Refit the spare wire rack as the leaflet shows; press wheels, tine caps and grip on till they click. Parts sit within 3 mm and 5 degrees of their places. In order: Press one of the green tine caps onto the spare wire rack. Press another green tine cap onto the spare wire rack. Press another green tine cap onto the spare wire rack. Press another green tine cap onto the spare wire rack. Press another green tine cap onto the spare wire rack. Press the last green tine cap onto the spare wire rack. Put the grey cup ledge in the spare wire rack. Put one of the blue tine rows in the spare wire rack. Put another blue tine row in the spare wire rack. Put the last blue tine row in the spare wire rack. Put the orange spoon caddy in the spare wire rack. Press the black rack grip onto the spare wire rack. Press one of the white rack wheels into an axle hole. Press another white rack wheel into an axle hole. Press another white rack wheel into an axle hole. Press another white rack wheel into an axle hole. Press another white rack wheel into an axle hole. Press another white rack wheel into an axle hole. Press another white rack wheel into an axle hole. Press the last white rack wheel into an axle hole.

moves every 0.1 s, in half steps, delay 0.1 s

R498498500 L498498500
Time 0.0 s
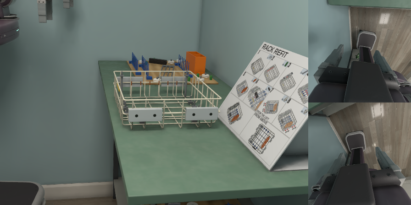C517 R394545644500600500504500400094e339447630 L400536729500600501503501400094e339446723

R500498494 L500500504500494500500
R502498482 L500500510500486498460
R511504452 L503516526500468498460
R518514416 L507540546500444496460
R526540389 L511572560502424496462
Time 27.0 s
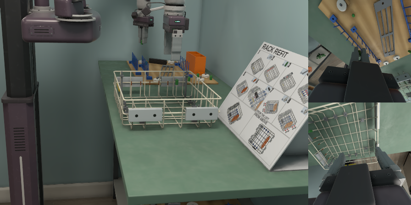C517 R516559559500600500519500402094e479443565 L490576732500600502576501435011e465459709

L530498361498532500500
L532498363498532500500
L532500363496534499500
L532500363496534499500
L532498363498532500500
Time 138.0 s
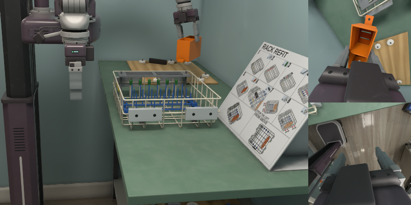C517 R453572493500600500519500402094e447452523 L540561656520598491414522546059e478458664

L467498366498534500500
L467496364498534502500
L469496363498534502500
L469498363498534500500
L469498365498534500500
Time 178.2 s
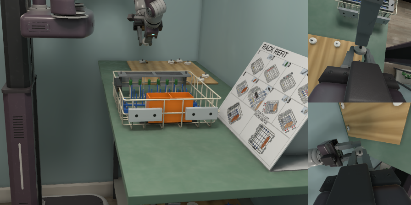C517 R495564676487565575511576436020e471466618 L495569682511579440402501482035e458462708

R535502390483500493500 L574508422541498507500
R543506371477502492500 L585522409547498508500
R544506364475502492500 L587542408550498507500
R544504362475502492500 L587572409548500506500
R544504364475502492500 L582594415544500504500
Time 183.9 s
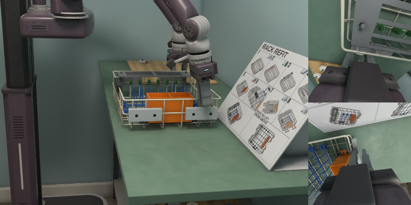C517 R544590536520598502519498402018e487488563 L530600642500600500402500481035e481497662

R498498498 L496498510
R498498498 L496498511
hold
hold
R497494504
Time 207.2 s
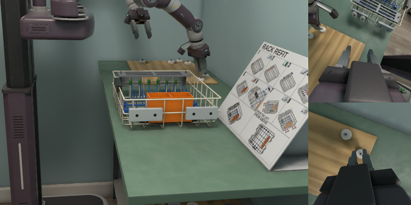C517 R560602687526594521565499424020e493516642 L492562688528577442410500457053e447456709

R498518498
R498506498
hold
hold
hold
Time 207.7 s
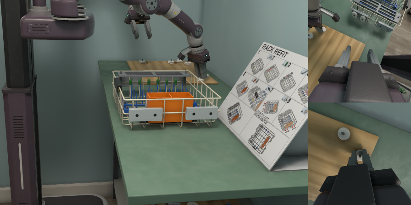C517 R560607687526594521565499424020e493521642 L492562688528577442410500457053e447456709

R496498497500500500480
hold
hold
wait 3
R488486498504502503500
R472470497509504508500
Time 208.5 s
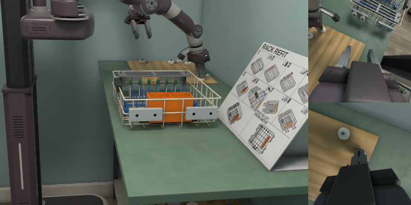C517 R560607687526594521565499424007e493521642 L492562688528577442410500457053e447456709

R440440496518506515500
R410414491525508523500
R389390487532512528500
R373374486539514531500e456352452 Le500500500
R364376487545514534500
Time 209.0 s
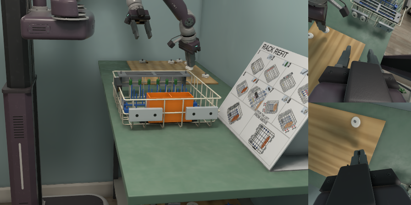C517 R543590686516592536558521421007e488492637 L492563688528577442410500457053e447456710

R362396488549512533500
R362428488549512531500
R368456489550514527500
R390478489545512520500
R422490491532508514500
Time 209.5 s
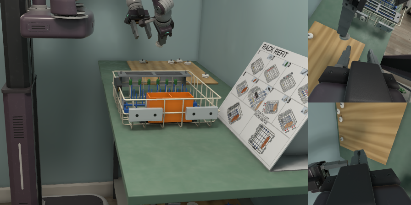C517 R508568682501573569535564432007e470470622 L492562688528577442410500457053e447456710

R456494496519504507500
R480498499
hold
R496498499
hold
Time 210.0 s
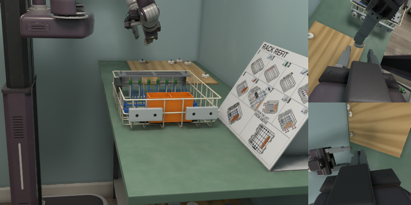C517 R497567680500561579528576441007e465471619 L492563688528577442410500457053e447456710

hold
hold
hold
hold
hold
R498500500
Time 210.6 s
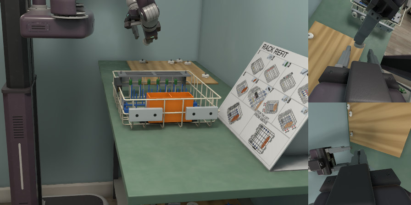C517 R497566681500561579528576441007e465471619 L492563688528577442410500457053e447456710

hold
hold
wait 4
L503508492500502498500
L510520488501502496500
L512530480500502498500
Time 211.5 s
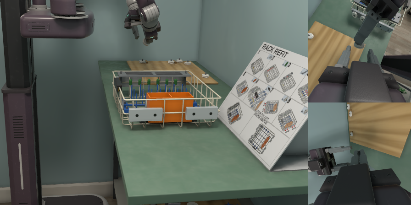C517 R497567681500561579528576441007e465471619 L492563688528577442410501457053e448457709

L510530477
L505520483
L499508492
hold
R498498500
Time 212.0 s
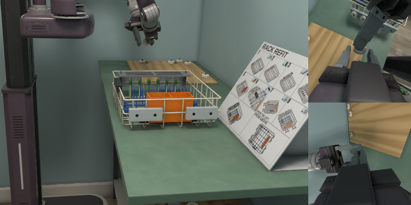C517 R497567681500561579528576441007e465471619 L495569684528577442409501458053e452462708

hold
L500498498500500500460
L500498498500500500460
L496498497500500500465
hold
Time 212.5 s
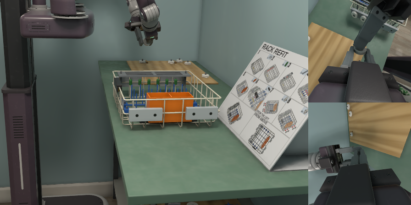C517 R497567681500561579528576441007e465471619 L495569684528577442409501458035e452462708

hold
hold
hold
R500498500500500500513
hold
hold
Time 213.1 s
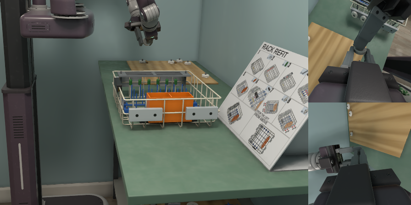C517 R497567681500561579528576441012e465471619 L495569684528577442409501458035e452462708

hold
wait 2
R502488486
R507478473 L496500497504500501500
R509478459498500500500 L492502486514502511500
R509484449494500501500 L486504473526504523500
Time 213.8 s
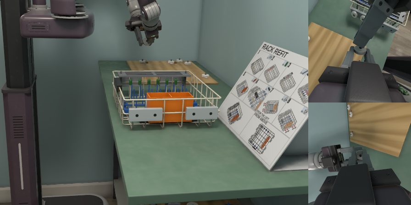C517 R498564678500561579528576442020e465470617 L495569684528577443409502458035e452462708

R506494428490502500500 L480506462539508533500
R506500410486502502500 L477506455548512539500
R506504397482502501500 L476504449554514540500
R507506388478502500500 L477502445555516536500
R507506377476502500500e506470456 L477502443551516531500e521498439
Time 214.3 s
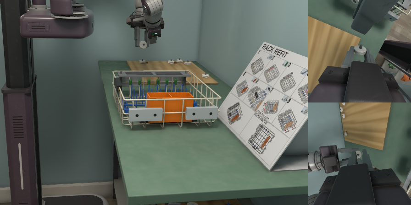C517 R500563659501568573527570434020e464464608 L490571674499596474408489463035e460453691

R505504367473502501500 L478500441545516524500
R504506361473502501500 L478504437538516515500
R506506359473502501500 L482520430519514505500
R506506359471502503500 L485544424503512496500
R506506359471502503500 L489574425489510484500
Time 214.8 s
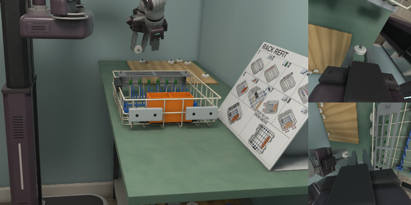C517 R502564624502582558525555421020e465458595 L486573657480597511405484472035e463459667

R506504359471502503500 L494596430482510473500
R504504359471502503500 L495598446482508473500
R504502359471504503500 L496586467486504477500
R505502357471504503500 L498558486490502486500
R505502357469502503500 L498528498
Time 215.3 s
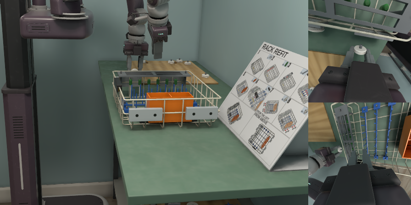C517 R505565587502593538523537410020e465456583 L484596640498600503402499481035e464474654

R505502357469502503500 L497508504
R505502357471502503500 L497502504
R505506357471504503500
R504520359471504503500
R504550371473502503500 L500498502
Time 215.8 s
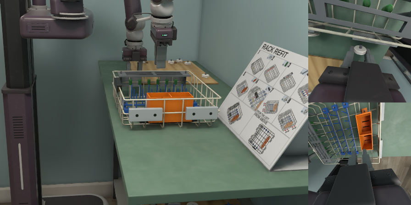C517 R507566550500599516520515403020e467460570 L484600640501600500402501482035e465477653

R504578393477502502500
R503592434
R500588467490500498500
R497564491
R498536500496500499500
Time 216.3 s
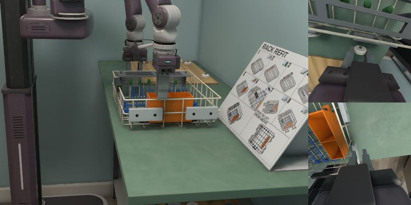C517 R509585527499600502519502402020e474477558 L485600640501600501402501481035e465477653

R498512502
R498502502
hold
hold
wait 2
R497498504 L497498504
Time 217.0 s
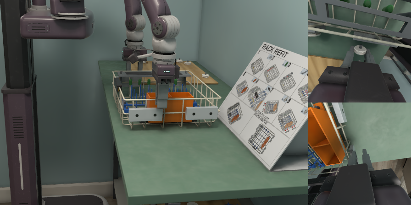C517 R509590527499600500519500402020e475480557 L485600640501600501402501481035e465477653

R497496506 L497498506
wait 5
R498498502
hold
hold
R496498511 L500498490
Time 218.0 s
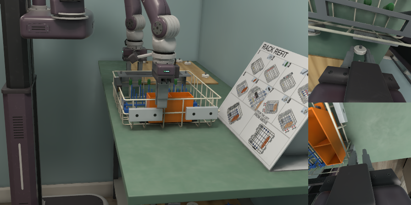C517 R509590527499600500519500402020e475480558 L485600640501600501402501481035e465476654

R495498519498498500500 L500500478498498500500
R495498517 L500500478
R496496510 L499500482
R497496506 L501498484
R497498506500500498500 L501498482
